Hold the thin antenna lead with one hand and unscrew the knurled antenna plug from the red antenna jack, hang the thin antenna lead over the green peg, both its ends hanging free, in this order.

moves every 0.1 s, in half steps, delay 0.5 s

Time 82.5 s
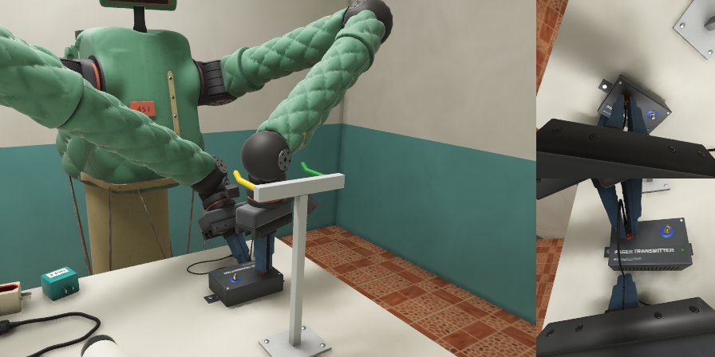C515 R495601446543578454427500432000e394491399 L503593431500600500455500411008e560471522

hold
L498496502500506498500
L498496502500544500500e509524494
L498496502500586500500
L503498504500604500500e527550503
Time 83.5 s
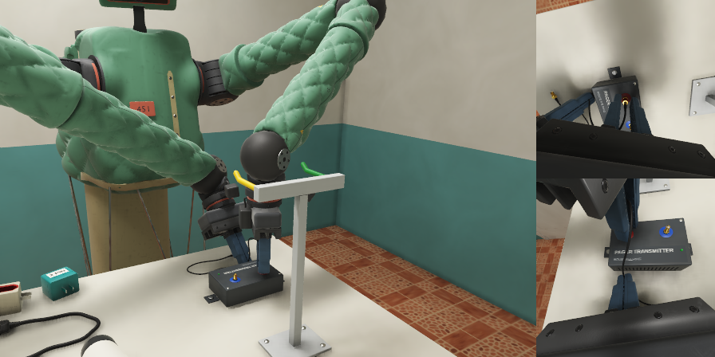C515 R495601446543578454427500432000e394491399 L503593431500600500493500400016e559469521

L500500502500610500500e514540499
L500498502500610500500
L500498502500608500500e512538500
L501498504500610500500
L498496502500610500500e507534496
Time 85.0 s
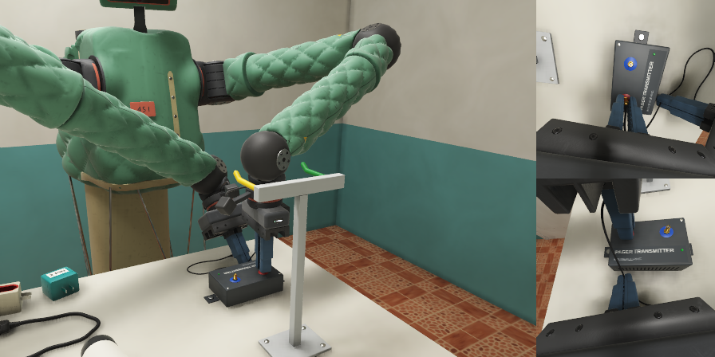C515 R495601446543578454427500432000e394491399 L503593431500600500458500591008e569487526

L500498502500390500500
L500498502500388498500e487490486
L500498502500392500500e485488485
L500498502500392500500
L500498502500390500500e485488487
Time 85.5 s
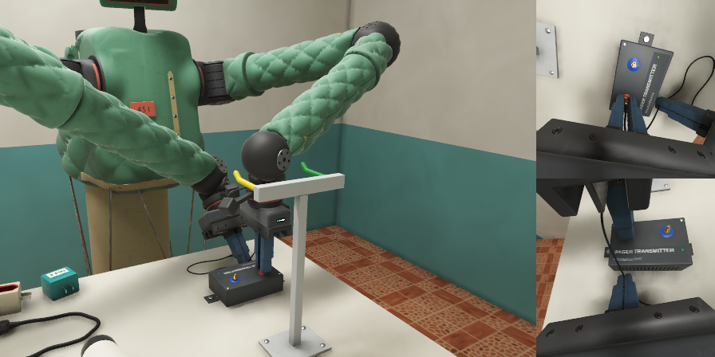C515 R495601447543578454427500432000e394491399 L503593431500600500443500582008e569486526

L500498502500392500500
L500498502500390500500e483484485
L500498502500390500500
L498498502500392500500e480484484
L500498502500390498500
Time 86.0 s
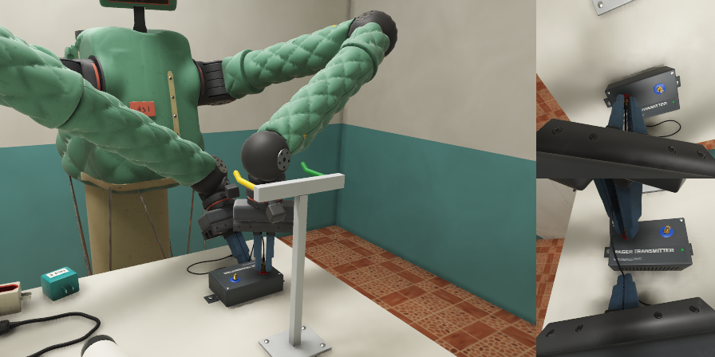C515 R495601447543578454427500432000e394491399 L503593431500600500402500481008e564478524

L498498502500390498500e476480482
L498498502498392500500e474478483
L500498502498414500500
L500498502500458500500
hold
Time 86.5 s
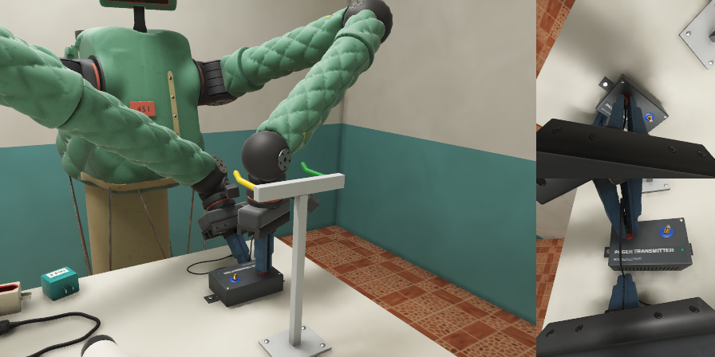C515 R495601446543578454427500432000e394491399 L503593431500600500457500410008e561472522

hold
L501498504500500500500
hold
hold
hold
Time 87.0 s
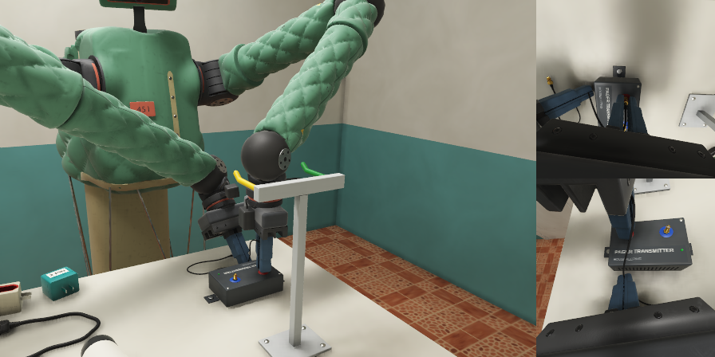C515 R495601446543578454427500432000e394491399 L503593431500600500536500407008e555464520

L501496504500500500500
hold
hold
hold
L501496504500500500508
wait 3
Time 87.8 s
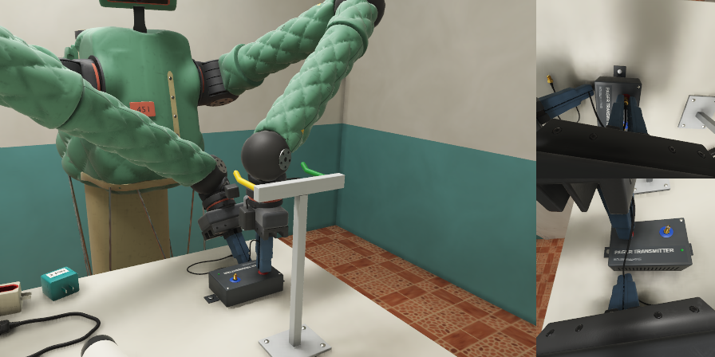C515 R495601446543578454427500432000e394491399 L503593431500600500536500407008e555464520

hold
L498498500500530498500
L498498500498576498500e518540498
L500498502500602500500
L500498502500608500500e527552503
L500500502500610500500e523546501
L498498502500610500500e518544500
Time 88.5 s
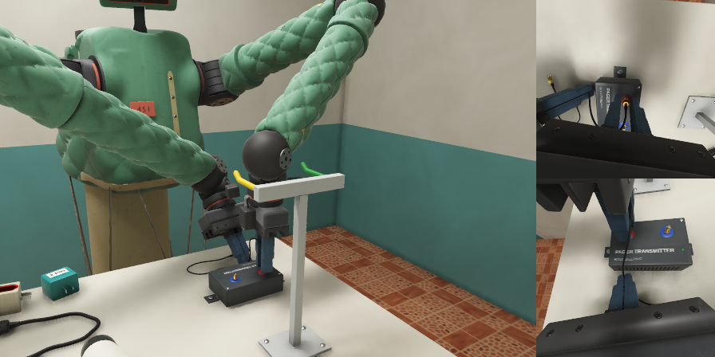C515 R495601447543578454427500432000e394491399 L503593431500600500536500407016e556464521

L500498502500610500500
L501496504500608500500e516542501
L499498504500610500500
L498496502500608500500e512538498
L500498502500610500500
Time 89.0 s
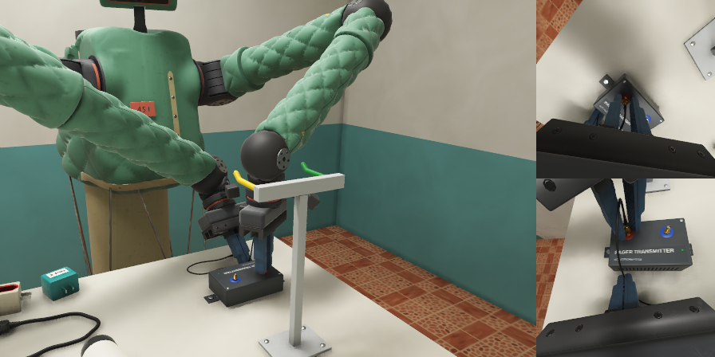C515 R495601446543578454427500432000e394491399 L503593431500600500450500414016e561472523

L500496502500610500500e510534498
L498498502500608500500
L500498502500610500500e505530497
L500498502500604500492
L500496502500566500500
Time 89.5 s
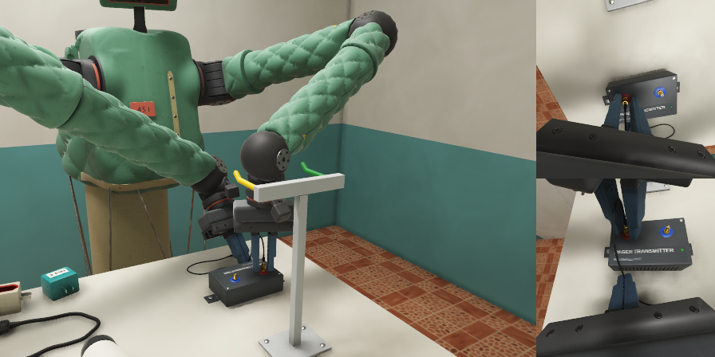C515 R495601446543578454427500432000e394491399 L503593431500600500400500500016e566481525

L501498504500524500500
hold
L498498502498500498497
hold
L498498502500494500500
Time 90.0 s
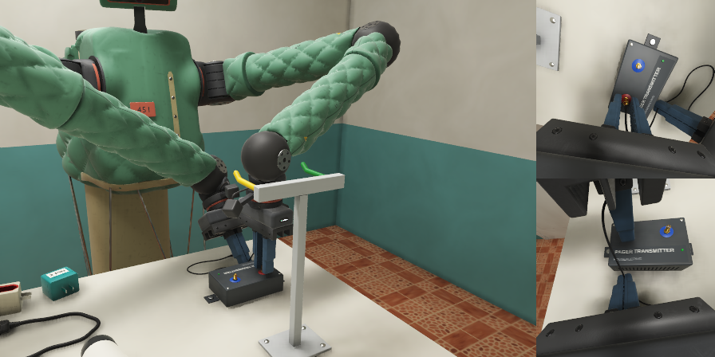C515 R495601446543578454427500432000e394491399 L503593431500600500449500586016e569486526

L498498502500458502500e494500491
L498498502500416500500
L498498502500394500500e489492488
L498496502500388500500
L500496502500388500500e487490488
